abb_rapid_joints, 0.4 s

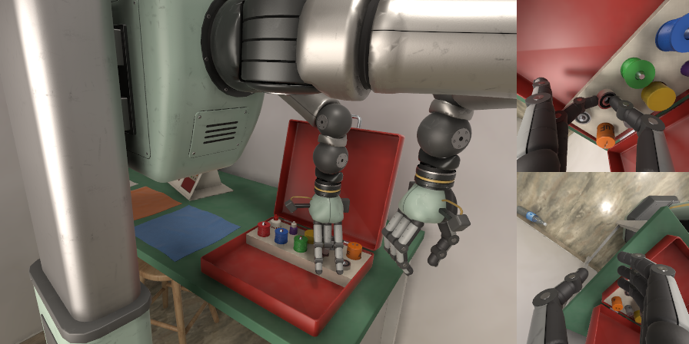R joints 88 78 -98 136 -84 -7 7, 339 -349 151, 0 0 -100, -77 64 0, 44, tips 0 -31 145, 23 30 146, 0 30 147, -23 30 146. L joints 90 -13 -115 91 -65 -1 59, 368 -130 61, 0 -1 -100, 71 70 -1, 14, tips 0 19 144, 23 -84 143, 0 -13 143, -23 -84 143. Torso joints 772. Base. Camera -240 -490 481, 69 66 -31, 70 -72 2
T_ROB_R: MoveAbsJ [88.5,78.3,-98.3,135.6,-83.5,-7.4,7.0], vmax, fine, tool0;
T_ROB_R: g_MoveTo 43.6;
T_ROB_R: Set_thumb [0.0,-31.5,144.9];
T_ROB_R: Set_index [23.0,29.9,146.5];
T_ROB_R: Set_middle [0.0,29.8,146.8];
T_ROB_R: Set_ring [-23.0,29.7,146.4];
T_ROB_L: MoveAbsJ [89.5,-13.1,-114.7,91.2,-64.9,-1.2,59.0], vmax, fine, tool0;
T_ROB_L: g_MoveTo 14.1;
T_ROB_L: Set_thumb [0.0,18.9,143.8];
T_ROB_L: Set_index [23.0,-84.4,142.9];
T_ROB_L: Set_middle [0.0,-12.9,142.8];
T_ROB_L: Set_ring [-23.0,-84.4,142.9];
Set_torso [771.5];
Set_base [0.0,0.0,0.0];

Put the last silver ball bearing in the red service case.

T_ROB_R: MoveAbsJ [88.5,78.3,-98.3,135.8,-83.6,-7.4,7.1], vmax, fine, tool0;
T_ROB_R: Set_thumb [0.0,-30.6,144.7];
T_ROB_R: Set_index [23.0,30.3,146.8];
T_ROB_R: Set_middle [0.0,30.2,146.9];
T_ROB_R: Set_ring [-23.0,30.1,146.6];
T_ROB_L: MoveAbsJ [89.5,-12.8,-114.9,91.3,-65.0,-1.3,59.0], vmax, fine, tool0;
T_ROB_L: g_MoveTo 16.9;
T_ROB_L: Set_thumb [0.0,20.5,143.6];
T_ROB_L: Set_index [23.0,-85.6,142.3];
T_ROB_L: Set_middle [0.0,-14.6,142.5];
T_ROB_L: Set_ring [-23.0,-85.6,142.3];
